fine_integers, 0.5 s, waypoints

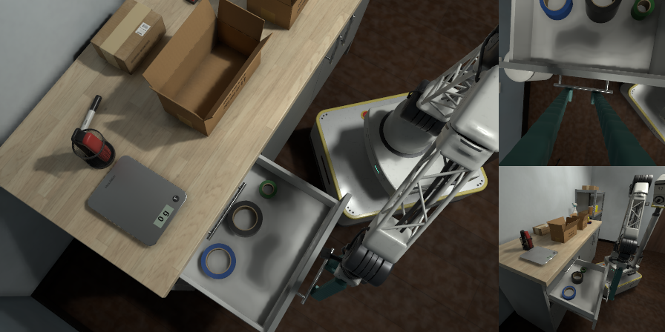R 543 463 32, 8 6 -99, -70 -70 -10, 66. Camera 790 447 1377, -7 -29 -96, -98 22 0
54349,46273,3237,-28180,11711,-727,6590

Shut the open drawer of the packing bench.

62582,37871,2868,-28697,11742,-3178,6587
